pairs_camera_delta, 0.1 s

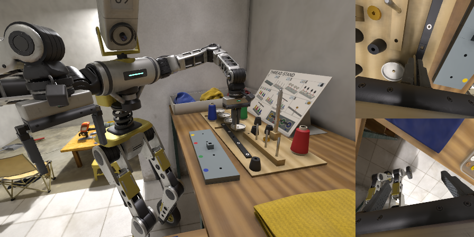R -216 70 353, 9 93 36, -61 33 -72, 110. L 271 14 778, 10 93 35, -99 13 -8, 7. Base. Camera 1208, -9 -93 -35

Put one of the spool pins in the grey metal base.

R: position x=+0 y=+0 z=+0 | L: position x=-45 y=+3 z=+17 rotation rx=+0.4 ry=+0.6 rz=+0.7 grip=-7 | base forward=+0 left=+0 turn_left=+0.0
